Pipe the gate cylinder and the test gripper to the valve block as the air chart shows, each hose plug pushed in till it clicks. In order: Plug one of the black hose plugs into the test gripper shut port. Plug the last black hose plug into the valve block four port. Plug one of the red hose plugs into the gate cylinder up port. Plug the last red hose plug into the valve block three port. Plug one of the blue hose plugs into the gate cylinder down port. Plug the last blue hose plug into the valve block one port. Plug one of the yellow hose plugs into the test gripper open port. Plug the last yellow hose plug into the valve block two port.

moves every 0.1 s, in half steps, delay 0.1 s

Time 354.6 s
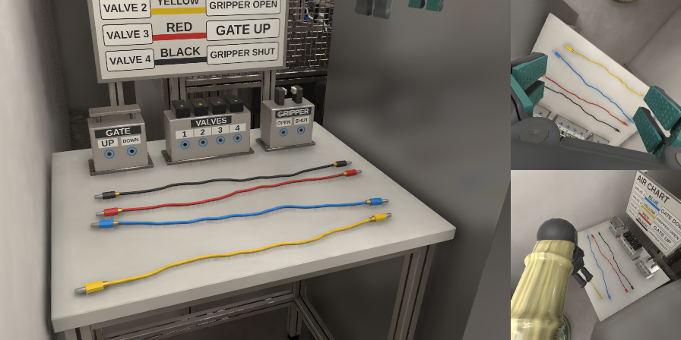C527 R553526423500600501424500435112e672455405

hold
R500502498
R499510494500502498500
R499524488498504498500e489492487
R498542480496506496500e481484476
R501556474495510494500e474480467
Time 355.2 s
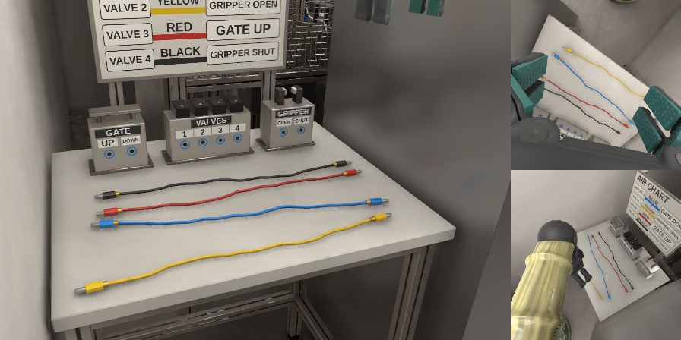C527 R553528422501600500423500436112e671454404

R505568469493514495500e469478459
R511578471493518495500e467476453
R517586472493524495500e462474446
R525588475495528494500e459472440
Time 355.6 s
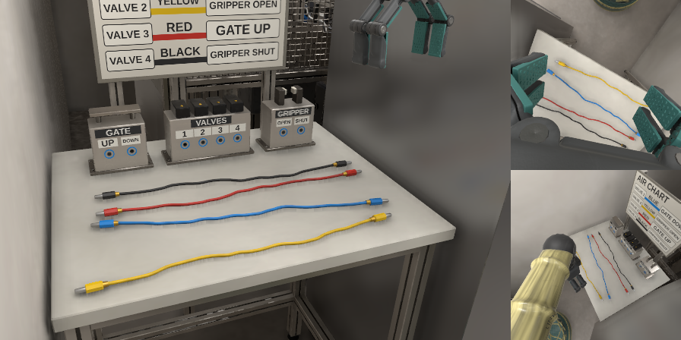C527 R554543416505600495417501444112e664449396

R534586480497532494500e459474436
R543584485498534496500e458476430
R549578493500538496500e458478428
R554570498502540498500e458480430
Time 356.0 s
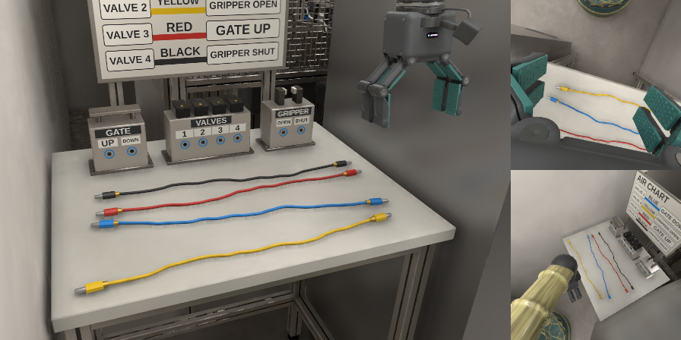C527 R561563412507599490406503466112e655444382

R555558504506538497500e462482432
R555550508508538499500e465488433
R551540511508534501500e469490439
R545530511508530501500e472494447
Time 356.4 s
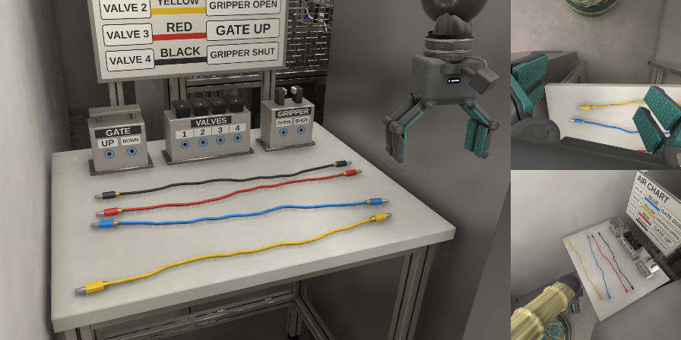C527 R573576412505600491400505495112e647440368

R539522510508524499500e477496456
R529514507506518499500e482498468
R517508504504512500500e488498479
R508502501e493498491
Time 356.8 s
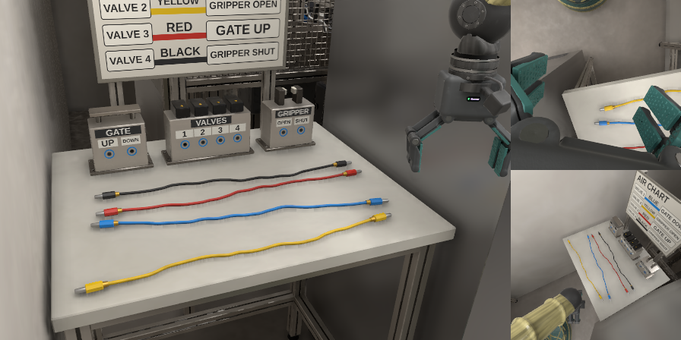C527 R582582415503600496401503514112e642439359

Re495500494
R500500500
hold
hold
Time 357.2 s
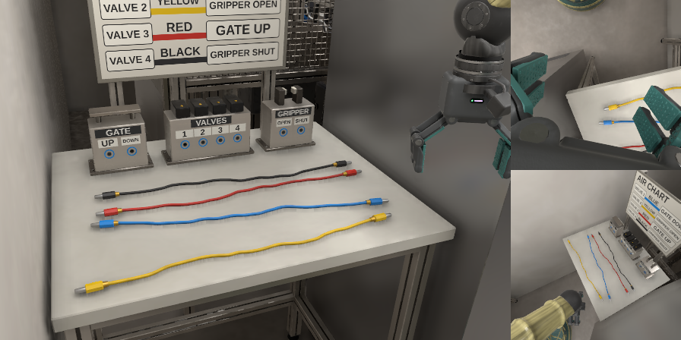C527 R583582415503600496401504517112e641439357

B502500506
B508500518
R496500500 B515500534
B520501548
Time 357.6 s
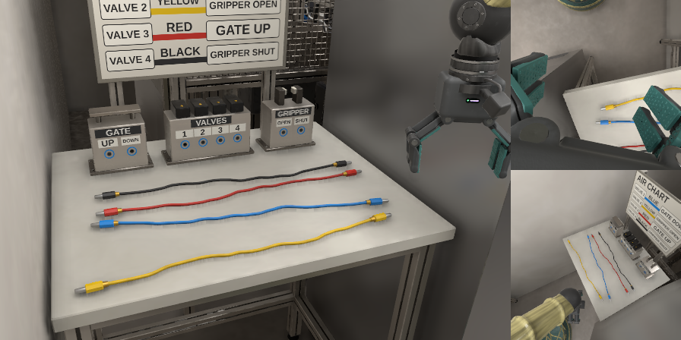C527 R580582414503600497401503514112e639439358

R494502501 B524501560
B528502566
R498500498 B529502569
R498500498 B529502567
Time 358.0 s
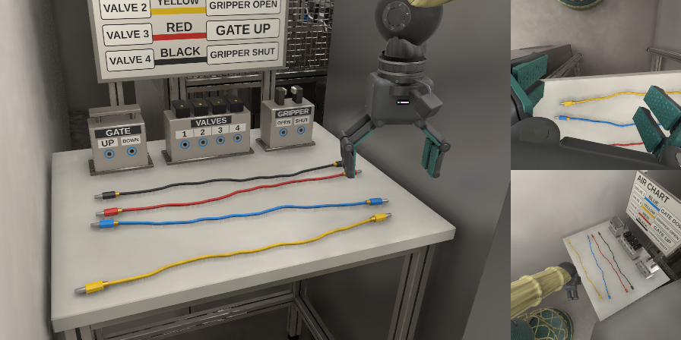C527 R551582410504600497400503497112e619439365

B526502561
B521501550
B516501536
R504498502 B510500521
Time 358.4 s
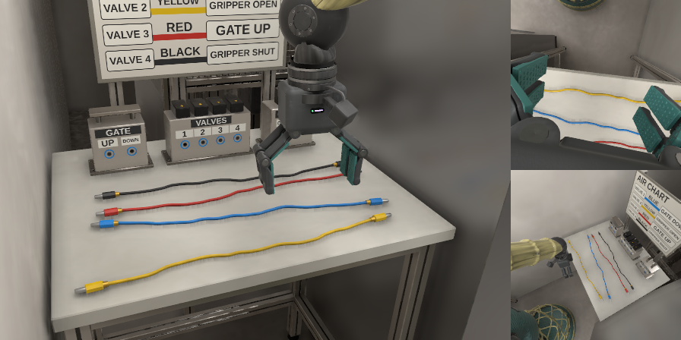C527 R521582400505600498402504479112e597439368

hold
hold
R504498500
hold
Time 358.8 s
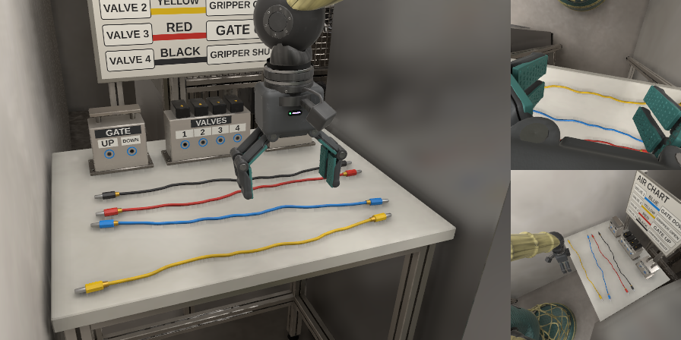C527 R516582398504600498403504475112e593439369

hold
R500500500
hold
hold
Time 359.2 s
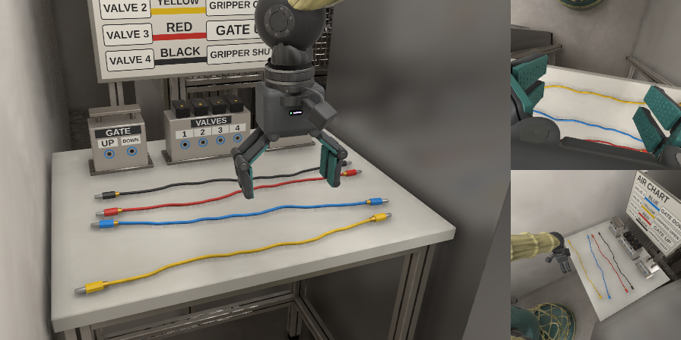C527 R516582398504600498403504475112e593439369

hold
R500500502500502500500
R501504512498506500500
R501510526498514498500e483506510
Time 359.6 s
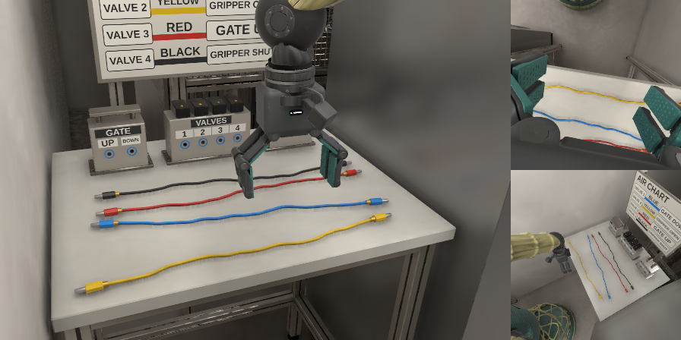C527 R516582399504600498403504476112e593439369

R503516544496522496500e471508511
R504520556494530497500e464512516
R510524569494538497500e458514523
R513528583495542494500e452518525
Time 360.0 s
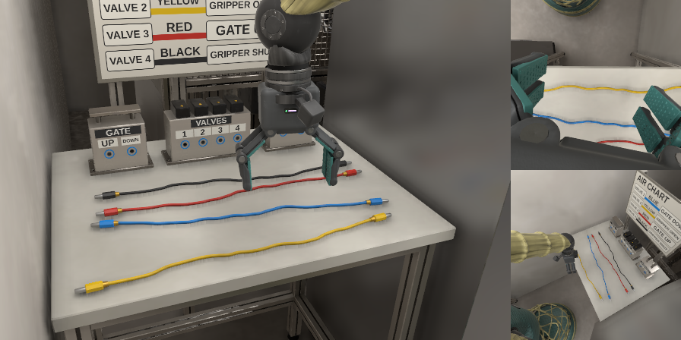C527 R517586409505600493400505495112e587441372

R518530595495548494500e445524528
R523532604498552496500e441526527
R530530613500554496500e439530529
R539530618502554496500e437534529
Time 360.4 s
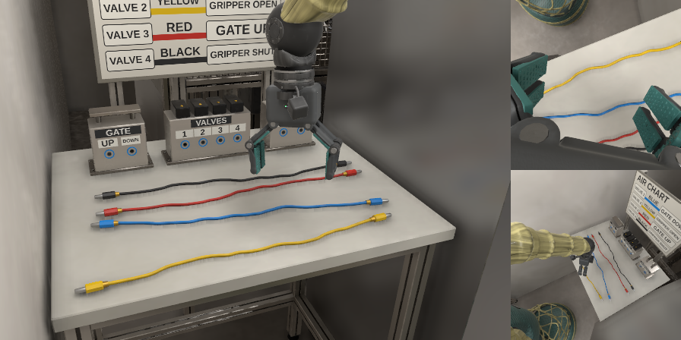C527 R522593431505599487406509532112e576446379

R543526622504554496500e439536529
R549520621506554497500e441538527
R555514619510552497500e442538522
R556508613512548497500e444538522
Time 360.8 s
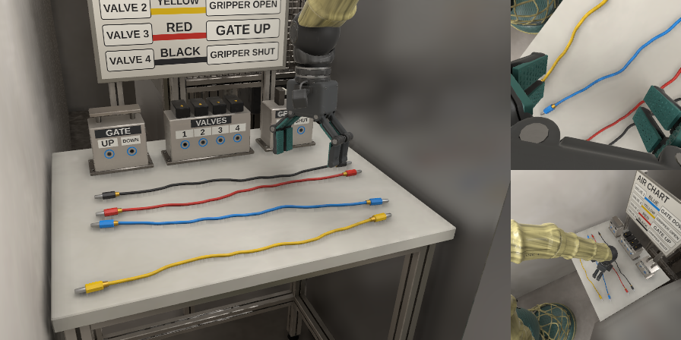C527 R532598457501599487427510567112e563453386

R553502603512542497500e450536520
R550498591512538499500e455534515
R547494579512532499500e461532512
R541490564512526499500e467526508
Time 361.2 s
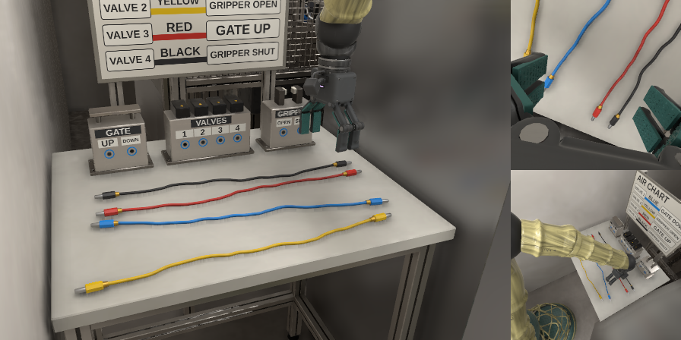C527 R543598479499600494451505587112e553461392

R532490551510520499500e474520505
R522492534508514497500e482516504
R512496517e490510501
R505498506502502500500e494504499
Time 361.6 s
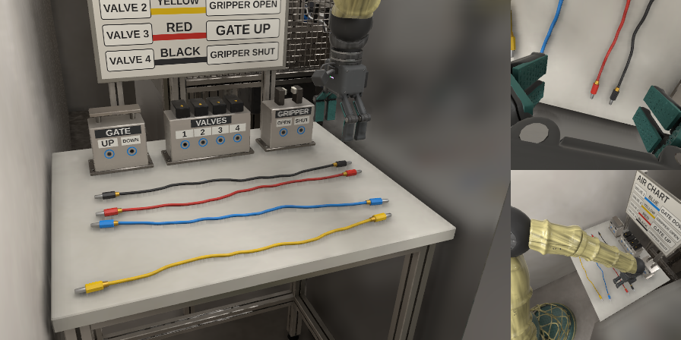C527 R549596489500600499463501593112e548465394

Re496502498
hold
hold
R507530513500500500460
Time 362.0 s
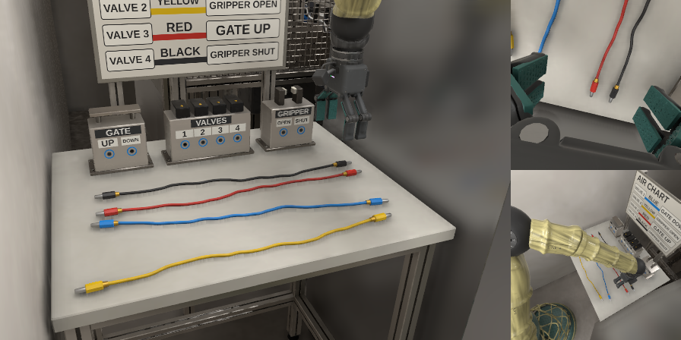C527 R549596490500600500464500593112e547466394

R517558526502500500460
R520568534500500500460
R515554529500500500460
R509528513502500500472
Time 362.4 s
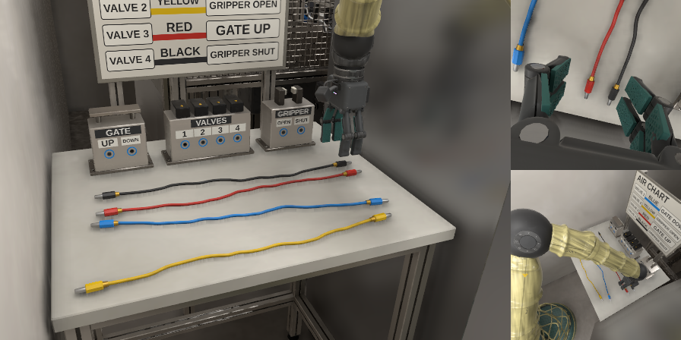C527 R553608495500600499464501593064e547470404

hold
R500498498
hold
hold
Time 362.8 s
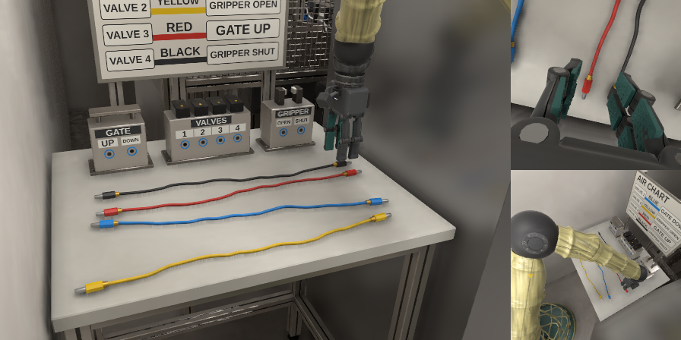C527 R553610496500600501464500593046e547472407

hold
R512526497500498500479
R522556496
R520564498
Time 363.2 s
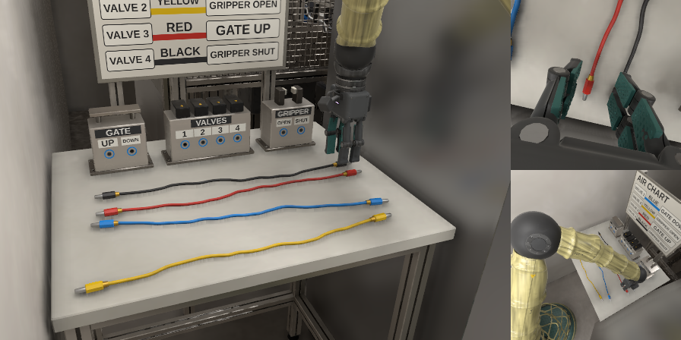C527 R555614496500600500463500593042e548472409

R510554499
R504534496
R502520496
R500510498
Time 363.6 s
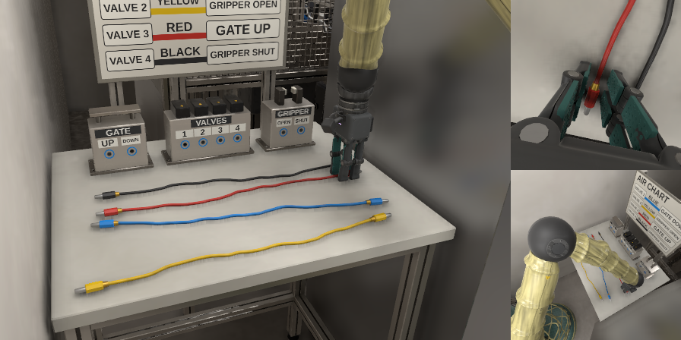C527 R557624496500600500463500593025e548476417

R500508500500500500490
R500508500498500500490
R500508500500500500490
R500508498500500500485
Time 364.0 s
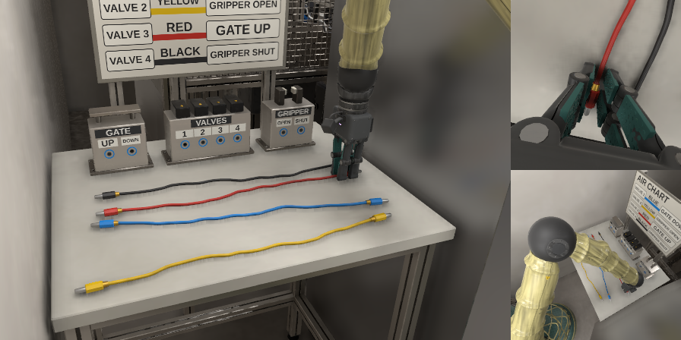C527 R557624496500600500463500593014e548476417

hold
hold
R503508488498502500500
R510508467498508500500
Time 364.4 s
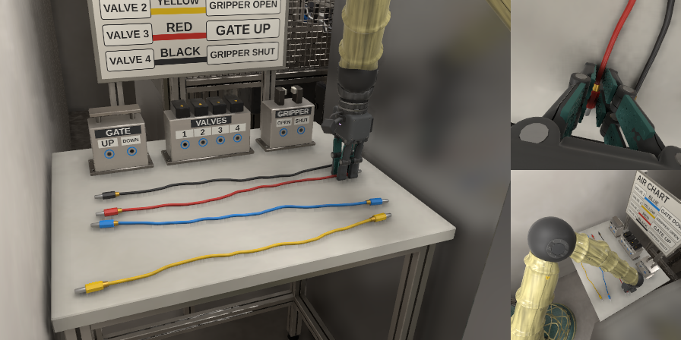C527 R557624496500600501463499593012e548476417

R518508442498514500500
R522506427500516500500
R524506423498516500500
R522506425498516500500
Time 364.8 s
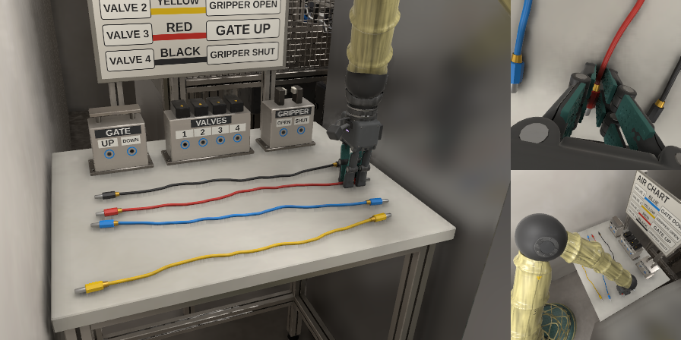C527 R560624485500600501472499596012e549473412

R521506431498516500500
R518506440498514500500e499488472
R514506458496510500512e494496485
R506506479e499498494
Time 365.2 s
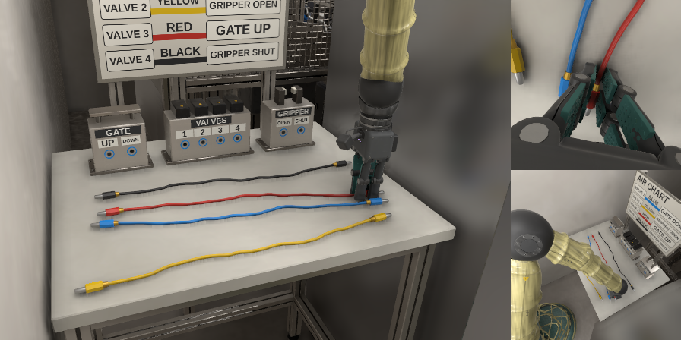C527 R564624472500600501482499598012e550469405

Re502498504
hold
R500496502
R500478500
